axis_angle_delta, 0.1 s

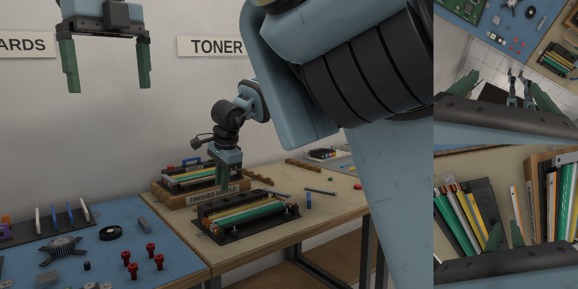R 544 -83 89, 24 -7 -97, 93 -26 25, 20. L 426 284 386, 0 0 -100, 0 -100 0, 110. Base. Camera -39 533 384, 68 -70 -21, -73 -69 -5

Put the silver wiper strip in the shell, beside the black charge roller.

right position: 3.4 -1.4 -2.2; rotation: 0.28 0.96 0.06 9.0
left position: 0.0 0.0 0.0
base: 0.0 0.0 0.0
